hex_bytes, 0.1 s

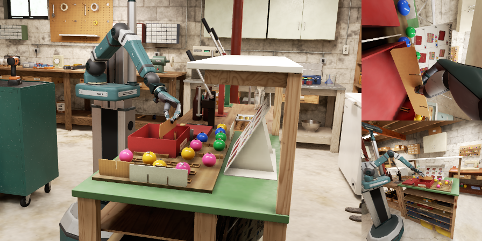R -36 333 1611, -8 77 -63, 98 -6 -19, 0, tips 15 39 124, 21 51 126, 3 53 125. Base. Camera 1308, 1 20 98, 100 -3 0

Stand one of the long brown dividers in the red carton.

82180582C800800800FFF800800800800800800800800800800800800
